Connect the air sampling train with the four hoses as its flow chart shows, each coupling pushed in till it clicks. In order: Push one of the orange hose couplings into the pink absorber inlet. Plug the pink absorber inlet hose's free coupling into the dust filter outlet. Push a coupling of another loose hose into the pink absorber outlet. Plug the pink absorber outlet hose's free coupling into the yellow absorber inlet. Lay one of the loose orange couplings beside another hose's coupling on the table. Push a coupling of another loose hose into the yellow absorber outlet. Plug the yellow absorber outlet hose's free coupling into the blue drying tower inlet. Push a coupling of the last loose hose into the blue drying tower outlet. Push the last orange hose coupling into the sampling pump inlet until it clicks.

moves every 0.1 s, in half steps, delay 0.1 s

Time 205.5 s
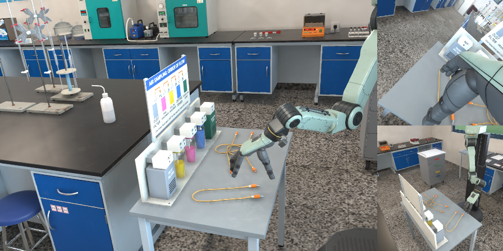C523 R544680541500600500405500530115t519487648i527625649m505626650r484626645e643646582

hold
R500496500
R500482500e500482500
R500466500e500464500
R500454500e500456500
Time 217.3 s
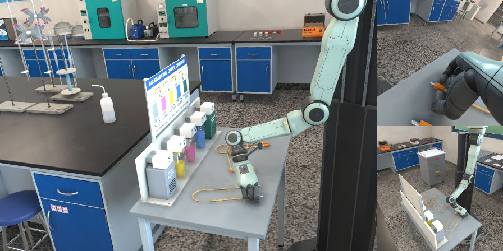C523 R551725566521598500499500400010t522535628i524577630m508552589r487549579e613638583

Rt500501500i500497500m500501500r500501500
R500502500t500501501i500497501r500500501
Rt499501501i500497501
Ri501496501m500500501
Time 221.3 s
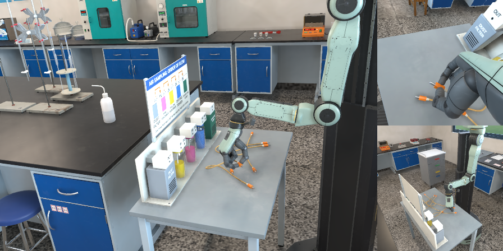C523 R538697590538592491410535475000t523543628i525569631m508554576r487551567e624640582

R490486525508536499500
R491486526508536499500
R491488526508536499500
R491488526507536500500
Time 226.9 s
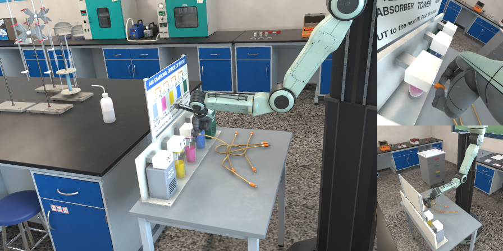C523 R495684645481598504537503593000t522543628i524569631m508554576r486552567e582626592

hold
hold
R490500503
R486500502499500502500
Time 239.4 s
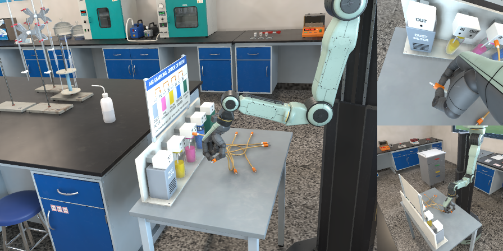C523 R512685581510591459436537567000t523542629i524569631m508554577r487551568e614638581

R472484488504536498500
R474484489505536496500
R474484489504538498500
R474486489504538498500
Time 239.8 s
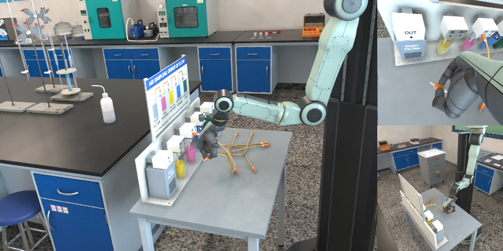C523 R506681578501592460458536583000t523542629i524569631m508554577r487551568e606636579

R471488489506536499500
R470492491506536499500
R470496491506536499500
R466498493506536502500
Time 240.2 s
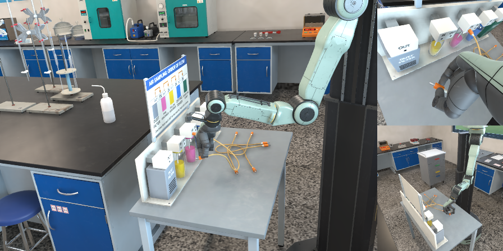C523 R499679576490593465484533593000t523542629i524569631m508554577r487551568e597634576

R462500495508536503500
R461504497508536503500
R461506499506536502500
R458512504506534502500
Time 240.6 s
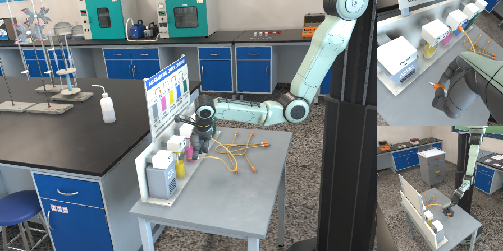C523 R490679575480594474511528595000t523542629i524569631m508554577r487551568e587629572

R454514506508530503500
R454514509505520503500
R459514510502508501500
R467510511
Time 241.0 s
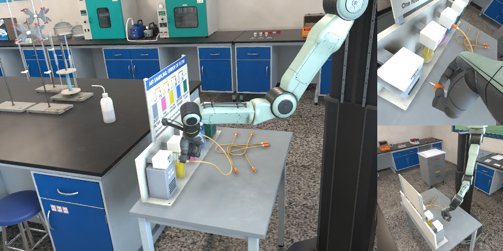C523 R480682577473595483531525592000t523542629i524569631m508554577r487551568e574621570

R475504511
R485500507
hold
hold
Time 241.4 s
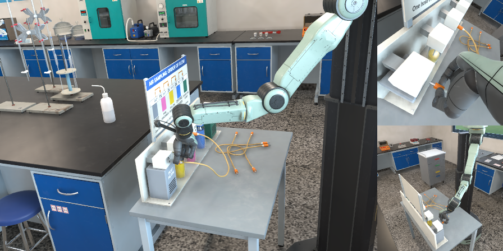C523 R474684579474595484532524592000t523542629i524569631m508554577r487551568e568617570

hold
R500500500500502500500
R497500500
R493500500500504500500
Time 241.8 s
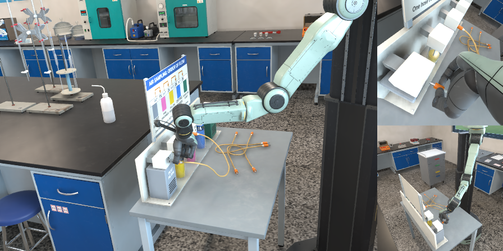C523 R474684579473595484532525591000t523542629i524569631m508554577r487551568e568617570

R489500502t503522488i505478484m500500499r500501499
R489500502
R490498503
R489500505
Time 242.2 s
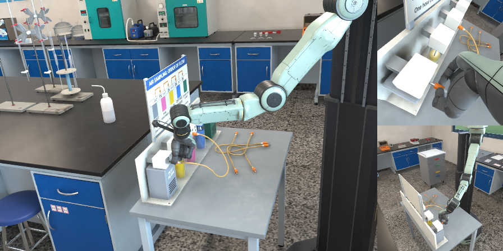C523 R472684579473595484534525591000t523542629i525569631m508554576r487552567e566614570

R490498503
hold
R494500501
hold
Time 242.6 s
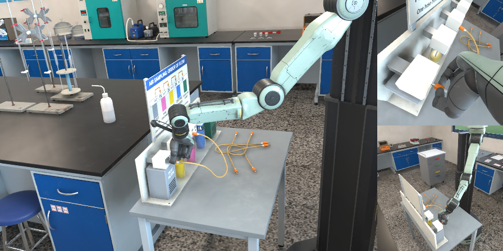C523 R471684580473595484534524591000t522542629i525569631m508554576r487552567e564613570

hold
hold
R492498501500502500500
R486498502
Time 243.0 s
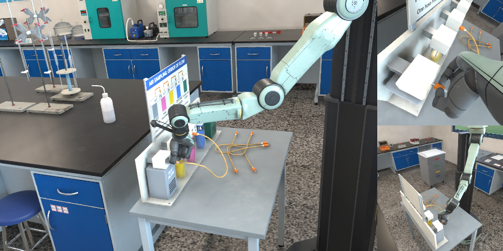C523 R471684580473595484534524591000t522542629i525569631m508554576r487552567e564613570

R480498503493500503500
R480500503487500505500
R477498505481500509500
R475498507479500509500
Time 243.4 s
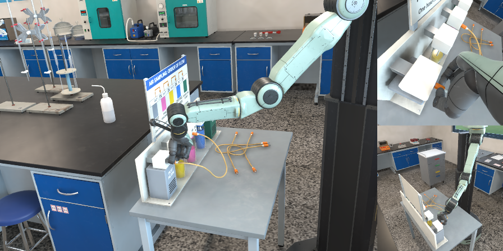C523 R469684580472594480535529589000t521543628i524569631m508554576r487552567e563612571

R477498505479498509500t505521487i505478485
R483500503480498508500
R492498501485500507500
R497498500
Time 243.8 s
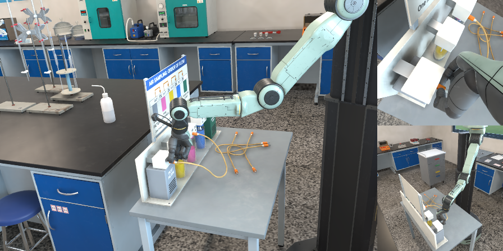C523 R467684580466588466533545583000t520543628i524569631m508554576r487552567e566615576

R503500500
R506500499500498500500
hold
hold
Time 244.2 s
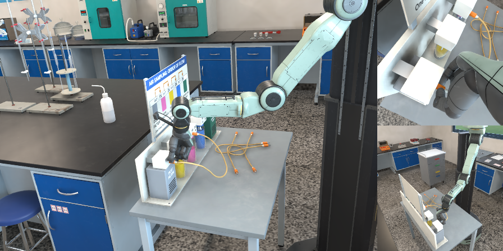C523 R468684580465586464532547582000t521543628i524569631m508554576r487552567e568617577

hold
R502500501t502511494i502488493
R499500502t500501500i500499500
Rt500499500i500501500
hold
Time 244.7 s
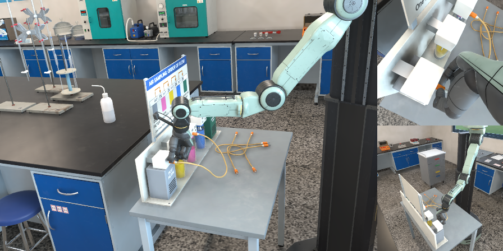C523 R468684580465586464532547582001t521542628i524569631m508554576r487552567e568617577

Rt500499500i500501500
Ri500501500
Rt500495500i499506500m500500501r500500501
Rt501490500i498510499m500499506r500498505
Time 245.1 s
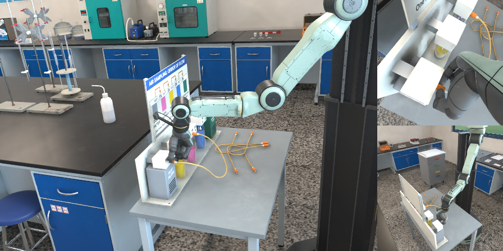C523 R468684580465586464532547582003t521540628i524571631m508554576r487552567e568617577

Rt501491501i499508499m500500507r500499506
Rt501497500i500503499m500500507r500499506
R505490503t501501500m500500507r500499506
R515472510i500499500m500499506r500498505
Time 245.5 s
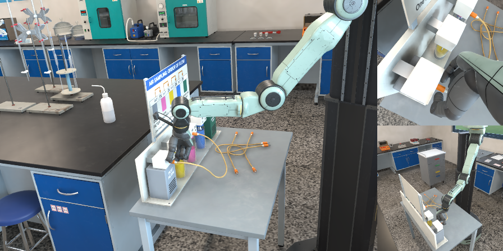C523 R468684581465586464532547582015t522532629i523580630m508553584r487550574e568617577

R527462517500496500500r500498504
R537458521500488500500
R546466525499478502500
R551476529498468503500m500500501
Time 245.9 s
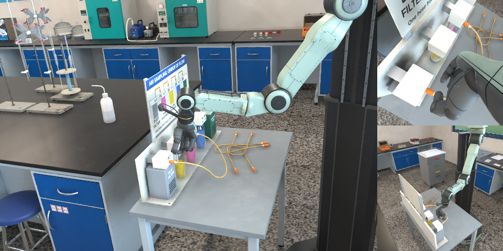C523 R474675584467586462526547584013t522533629i523579630m508552589r487548579e573621579

R555490529498464503500
R560500530499464502500
R558508529499464502500
R552512527499462504500
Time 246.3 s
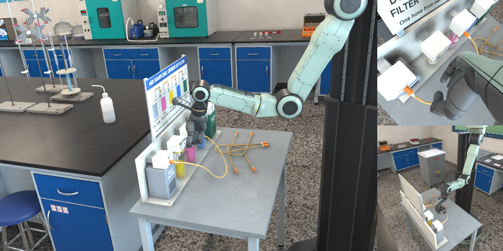C523 R487673591477585453502549587013t522533629i523579630m508552590r487548579e586629583

R546514528501464506500
R542514530501464506500
R540514531503464507500
R540514531503466507500
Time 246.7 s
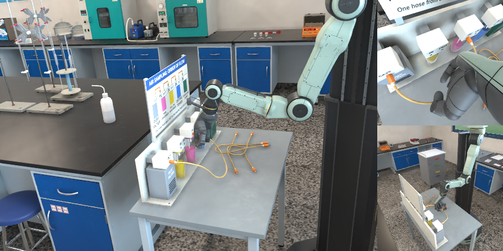C523 R498676597487585448475548584013t522533629i523579630m508552590r487548579e598634585

R538516529503466507500
R538516529504464508500
R538514529504464508500
R539514528504466508500
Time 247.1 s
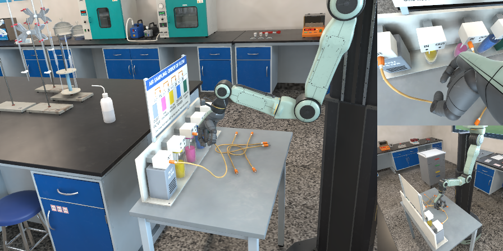C523 R507680604497586448450543575013t522533629i523579630m508552590r487548579e607636587

R539516528505466511500
R539516528506466512500
R540516526507466510500
R539516525507468510500
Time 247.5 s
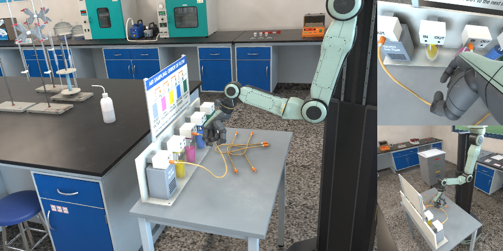C523 R516683611503588452428536560013t522533629i523579630m508552590r487548579e615638587

R539518525507468510500
R540518523507466510500
R540520523509466511500
R540522523509468511500
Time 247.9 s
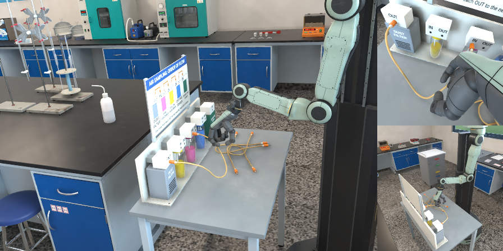C523 R525687616508591459412526541013t522533629i523579630m508552590r487548579e621639586

R537526521509468511500
R531528522508468513500
R528534520508468513500
R524540515511468513500
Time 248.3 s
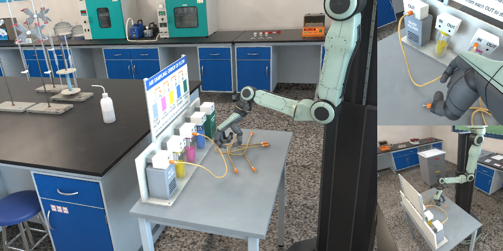C523 R532693622507594467403514519013t522533629i523579630m508552590r487548579e625639585

R521548512511470513500
R519554511509470511500
R515556510510472510500
R509556509509476509500
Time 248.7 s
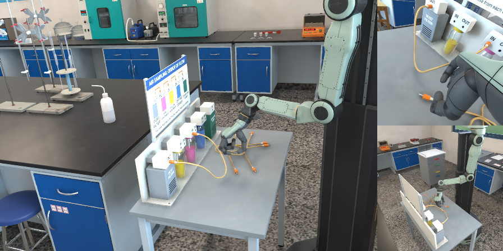C523 R536705625505597475400504496013t522533629i523579630m508552590r487548579e625639586

R505554506507484507500
R503550502504492505500
R503536500502496501500
R501514498
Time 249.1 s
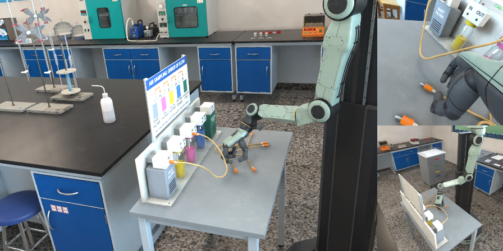C523 R537716626503598479401500485013t522533629i523579630m508552590r487548579e623639588

R500502500
hold
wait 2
R498514479500508500500
R496528460502514501500
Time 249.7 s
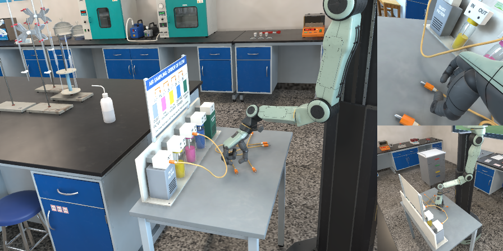C523 R537717626503598480401500485013t522533629i523579630m508552590r487548579e623639589

R499530470
R500524490t500502500i500499500
R500518500
R499512502t500505498i501495498m500500497r500501498
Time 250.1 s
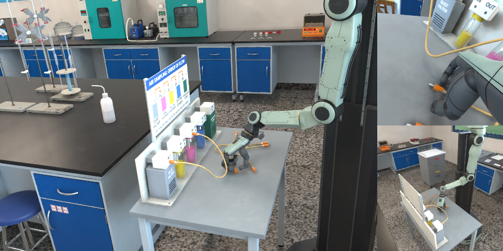C523 R537723621502598480400500491013t522534629i523579630m508552590r487548579e626639585

Rt500499500i500499500m499500500r500500501
Rt500503499i500497499m500500499r500500499
Rt500499501i500500501m500500502r500500501
Rt500502501i500497501
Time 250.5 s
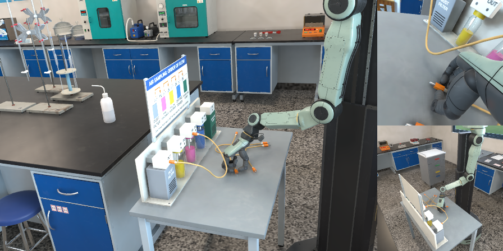C523 R537725621502598480400500491009t522536628i524576630m508552589r487548579e625639586

Rt499503501i500496501
Rt500504500i501495500
Ri501495500
Rt500503500i500495500
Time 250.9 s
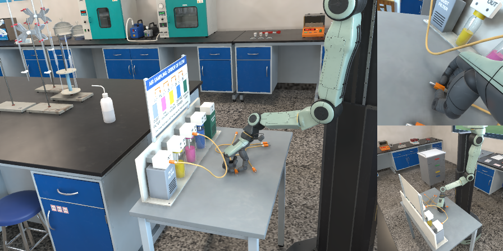C523 R537725621502598480400500491004t522539629i524572631m508552590r487549579e625639586

Rt500499500i500499500
Rt501507495i501492495m500500498r500500498
Rt502516491i503485490m500499496r500500496
Rt503521488i504481487
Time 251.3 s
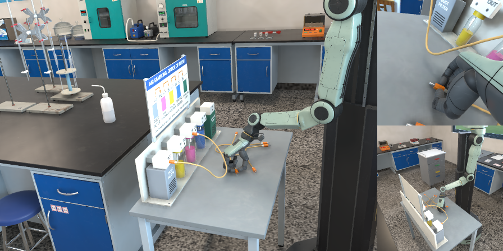C523 R537725621502598480400500491001t522541628i524569630m508552589r487549579e625639586

Rm500500496r500500497
R500500500t503522489i505479487m500500496r500500497
Rm500500496r500500497
Rm500500496r500501497
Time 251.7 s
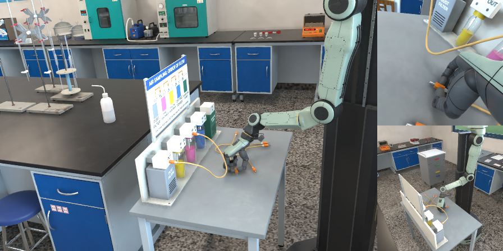C523 R537725621502598480400500491000t523542627i525569630m508552584r487549574e625639586

Rm500500496r500501497
R500500500
Ri505478486m500501497r500501497
R500496500
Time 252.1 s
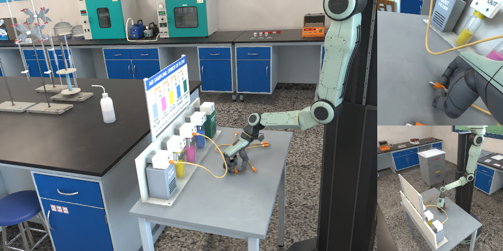C523 R537725621502598480400500491000t523543628i524569631m508551579r487550570e625639586

R500476500
R500454500500502500500m500502498r500501499
R500438507501504498500
R497426518503504500500
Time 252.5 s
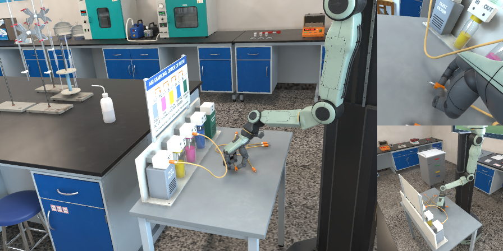C523 R537720621501598480400500492000t523542628i524568631m508553576r487551568e627640584

R495416531507506500500
R495408541510510500500
R496404547510512500500
R498404545513514499500
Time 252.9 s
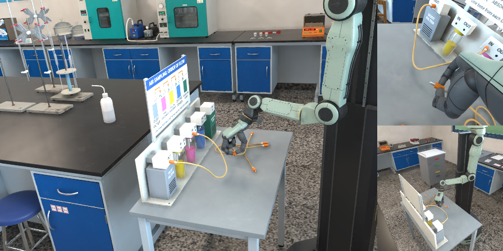C523 R536701627500599486400500497000t523542628i524568631m508554575r487551568e629640583

R498404545514514500500
R498404545514516500500
R498404548514516500500
R499406546513516502500
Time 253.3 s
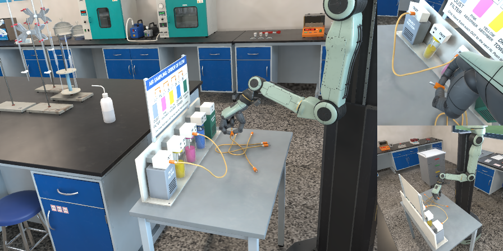C523 R535680638498600496400499509000t523542628i524568631m508554575r487551568e628640584

R499404546513516502500
R500404544516518502500
R503404544516520502500
R504404542516520502500
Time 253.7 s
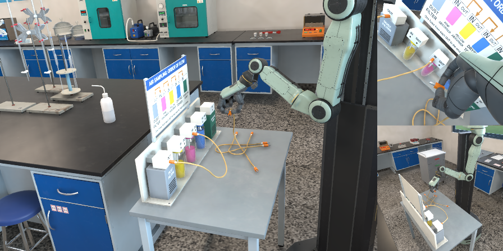C523 R535658649496600508403495522000t523542628i524568631m508554575r487551568e623639588

R506404543518520503500
R508406545518522503500
R508404545517524504500
R509404543517524504500
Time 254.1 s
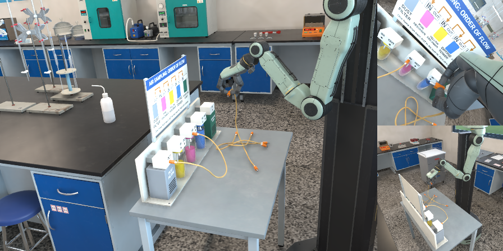C523 R537637659496598520408488536000t523542628i524568631m508554575r487551568e617638594

R511404540517524504500
R511402537518526506500
R512400535517528507500
R510402531516528509500
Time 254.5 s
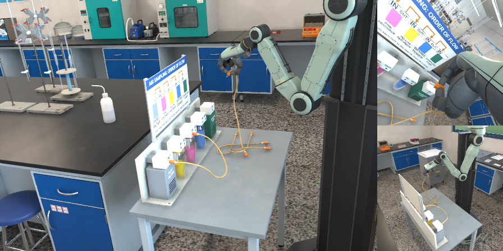C523 R539615669496594533417478551000t523542628i524568631m508554575r487551568e608634602

R508404523517528510500
R507408510516530512500
R502428487514532512500t502521488i505478484
R495452459509532511500
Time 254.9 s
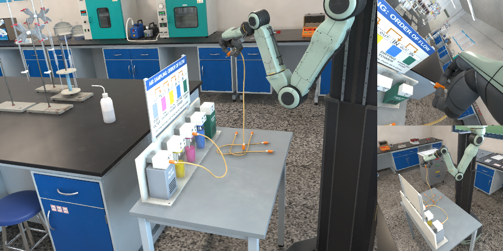C523 R541594675497589545433465565000t523542628i524568631m508554575r487551568e596629608

R485474435505530513500
R477488418504526515500
R479498409504524515500
R482504404504522515500
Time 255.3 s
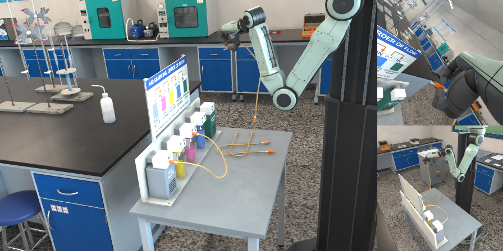C523 R539586662497587549454455576000t523542628i525568631m508554575r487551568e589628599

R486508402502520514500
R490508400501518516500
R495508403504516515500
R496508409504514515500
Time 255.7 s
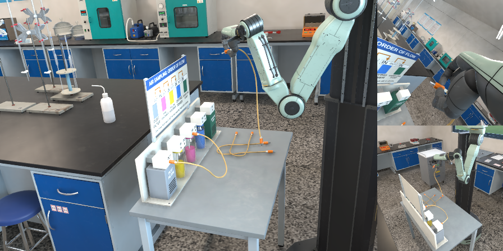C523 R536587641493585552473448581000t523542628i525568631m508554575r487551568e590630583

R498508420504512512500
R499508433503510510500
R500506448501508506500
R501506461499504504500
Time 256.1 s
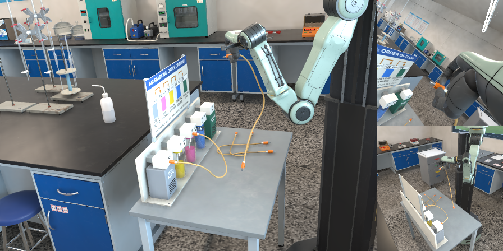C523 R536588623489582556488443581000t523542628i525568631m508554575r487551568e594632573

R499504477500502503500
R499502492
hold
hold
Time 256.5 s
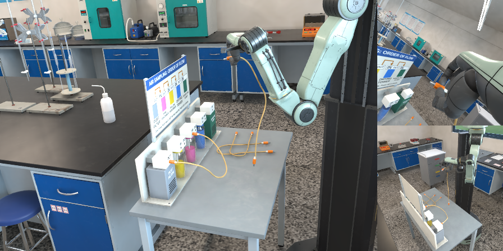C523 R536588618488581557491442581000t523542628i525568631m508554575r487551568e595632571

hold
hold
hold
hold
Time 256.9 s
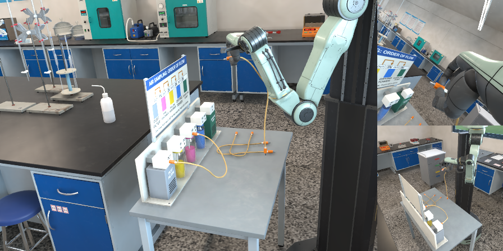C523 R536588618488581557491442581000t523542628i525568631m508554575r487551568e595632571

hold
hold
hold
hold
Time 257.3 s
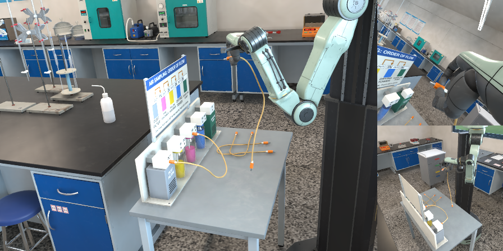C523 R536588618488582557491442581000t523542628i525568631m508554575r487551568e595632571

R497514505497500500500
R491530513493502503500
R486542520489504502500
R484552526486504502500
